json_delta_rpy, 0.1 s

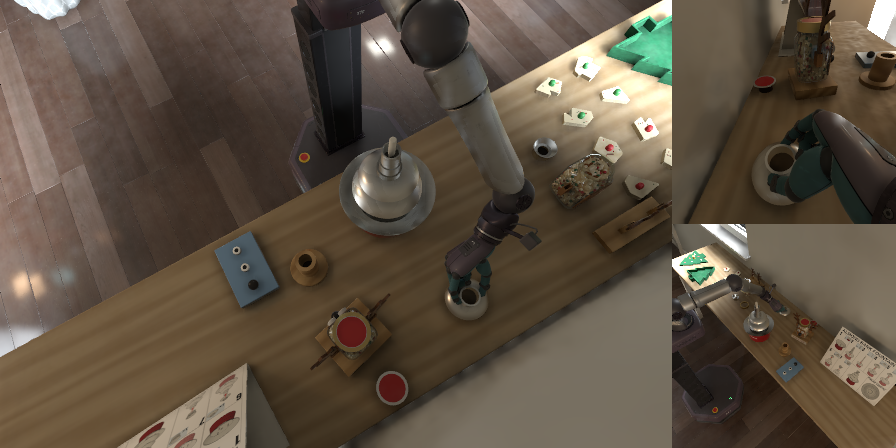R 760 -106 889, 63 -13 -76, -20 -98 0, 23, tips 15 20 124, 16 73 125, 6 44 68, -10 40 60, -21 40 55. Base. Camera 769 -374 1776, -32 10 -94, 48 88 -7

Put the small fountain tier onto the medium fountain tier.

{"arm": {"position": {"x": -0.1, "y": 0.0, "z": 2.7}, "grip": 0.08, "middle": {"middle_x": 0.0, "middle_y": 0.0, "middle_z": -1.5}, "ring": {"ring_x": 0.1, "ring_y": 0.5, "ring_z": -1.3}, "little": {"little_x": -0.4, "little_y": -0.2, "little_z": -1.1}}}
